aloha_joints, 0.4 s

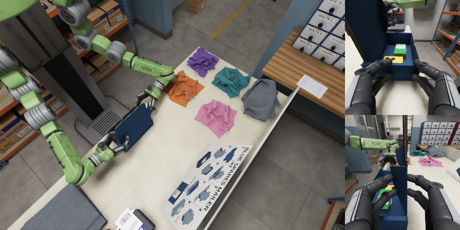R joints 13 13 60 12 117 -125 33, 579 -69 938, 1 97 -26, 100 -1 3, 26, tips 18 -27 146, 18 16 145, -18 16 145, -18 -19 146. L joints 20 -4 62 26 117 -135 36, 501 118 862, 1 -94 -35, -100 0 -1, 45, tips 19 31 147, 18 -30 147, -18 -31 147, -18 30 146. Torso joints 659. Base. Camera 980 -160 1806, -30 34 -89, 78 63 -2
[0.353, -0.076, 1.086, 0.453, 2.038, -2.356, 0.637, 0.36, 0.019, 0.031, 0.147, 0.018, -0.030, 0.147, -0.018, -0.031, 0.147, -0.018, 0.030, 0.146, 0.225, 0.225, 1.053, 0.202, 2.046, -2.176, 0.584, 0.21, 0.018, -0.027, 0.146, 0.018, 0.016, 0.145, -0.018, 0.016, 0.145, -0.018, -0.019, 0.146, 0.659, 0.000, 0.000, 0.000]

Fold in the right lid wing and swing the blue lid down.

[0.346, -0.072, 1.060, 0.462, 2.013, -2.338, 0.602, 0.35, 0.013, 0.027, 0.146, 0.018, -0.033, 0.147, -0.018, -0.030, 0.147, -0.018, 0.032, 0.147, 0.208, 0.265, 1.011, 0.198, 2.031, -2.147, 0.569, 0.00, 0.018, 0.001, 0.136, 0.018, -0.019, 0.128, -0.018, -0.020, 0.127, -0.018, 0.018, 0.127, 0.658, 0.000, 0.000, 0.000]
